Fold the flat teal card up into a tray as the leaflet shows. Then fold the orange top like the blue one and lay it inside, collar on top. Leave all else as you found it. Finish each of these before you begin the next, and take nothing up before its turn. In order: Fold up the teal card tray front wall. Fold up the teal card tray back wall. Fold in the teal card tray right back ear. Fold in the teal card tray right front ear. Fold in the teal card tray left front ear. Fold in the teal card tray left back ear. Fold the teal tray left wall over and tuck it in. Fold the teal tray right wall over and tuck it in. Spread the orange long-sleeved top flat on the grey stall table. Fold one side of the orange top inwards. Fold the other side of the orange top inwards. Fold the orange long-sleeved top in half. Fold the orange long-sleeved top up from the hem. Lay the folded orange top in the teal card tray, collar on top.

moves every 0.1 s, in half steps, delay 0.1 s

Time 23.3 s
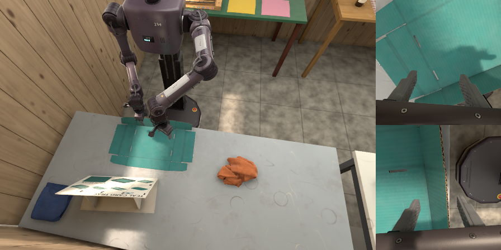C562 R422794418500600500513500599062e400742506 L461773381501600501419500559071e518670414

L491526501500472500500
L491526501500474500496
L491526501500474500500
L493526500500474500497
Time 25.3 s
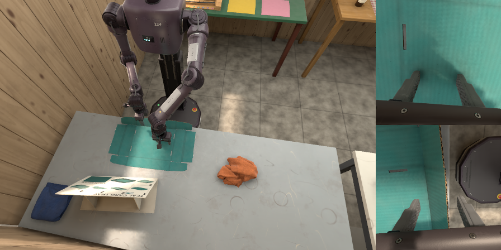C562 R422794418500600500513500599062e400742506 L456804381500600500401500513061e504693419

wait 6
R500500500
hold
hold
R499498498
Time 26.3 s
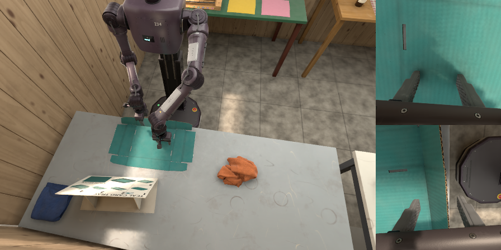C562 R422794418500600500513500599062e400742506 L456805381500600500401500513061e504693419

R499498491
R497496482
R497496478
R497496475
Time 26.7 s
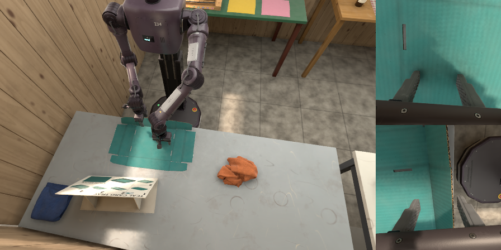C562 R422794415500600500513500599062e400742504 L456805381500600500401500513061e504693419

R497496475
R496494473500500500500
R496496471500500500497
R495498469498500501497
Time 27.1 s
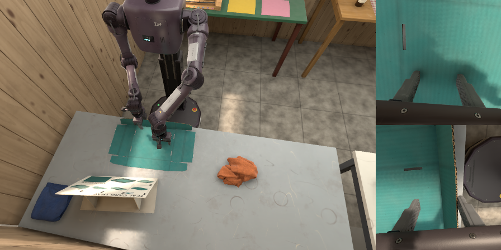C562 R421793410500600501512499599062e402742499 L456805380500600500401500513061e504693419

R496498471
R496500473
R496504473
R497508475
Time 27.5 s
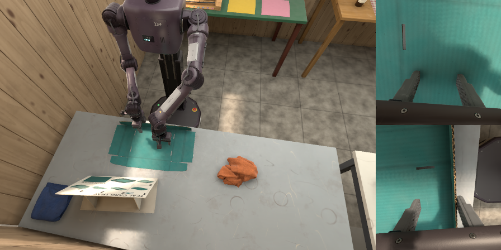C562 R420793404500600501512499599060e403741493 L456804380500600500401500513061e504693419

R498510477
R499510481
R499508488
R499504496
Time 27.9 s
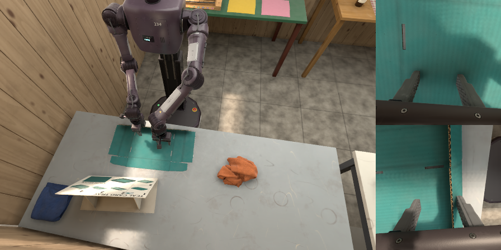C562 R420794399500600501512499599059e404740488 L456805380500600500401500513061e504693419

hold
hold
R498508494
R498514487
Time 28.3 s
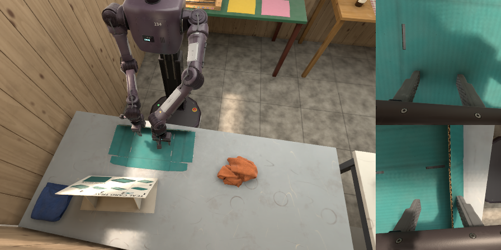C562 R420795399500600501512499599059e404739488 L456805380500600500401500513061e504693419

R498516487
R499516491
R499512496
hold
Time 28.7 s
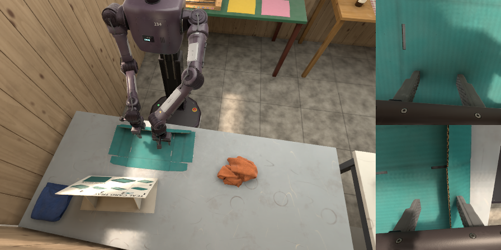C562 R419797396500600501512499599060e405739485 L456805380500600500401500513061e504693419

hold
hold
hold
hold
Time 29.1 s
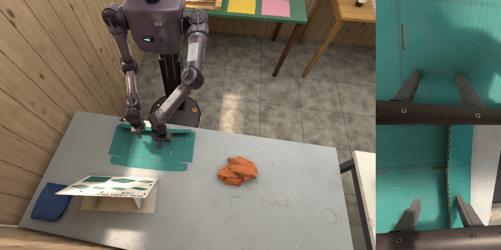C562 R419797396500600501512499599059e405738485 L456805380500600500401500513061e503693419

hold
hold
hold
R499496506
